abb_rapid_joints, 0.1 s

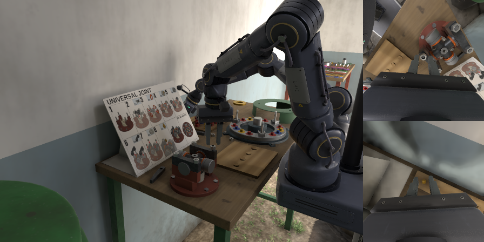R joints 5 67 22 53 -37 36 -11, 749 -94 899, 48 28 -83, 50 -86 0, 27. L joints 46 14 54 119 -36 61 159, 362 238 1001, 0 0 -100, 75 66 0, 24. Torso joints 533. Base. Camera -43 1003 1375, 54 -77 -34, -82 -58 1
T_ROB_R: MoveAbsJ [5.0,67.5,21.9,53.4,-37.2,35.6,-11.1], vmax, fine, tool0;
T_ROB_R: g_MoveTo 27.1;
T_ROB_L: MoveAbsJ [45.6,13.6,54.4,118.7,-35.6,61.3,159.5], vmax, fine, tool0;
T_ROB_L: g_MoveTo 23.9;
Set_torso [532.9];
Set_base [0.0,0.0,0.0];

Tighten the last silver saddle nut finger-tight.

T_ROB_L: MoveAbsJ [45.0,14.6,53.7,119.2,-36.8,60.5,160.5], vmax, fine, tool0;
Set_base [0.0,-0.1,0.0];
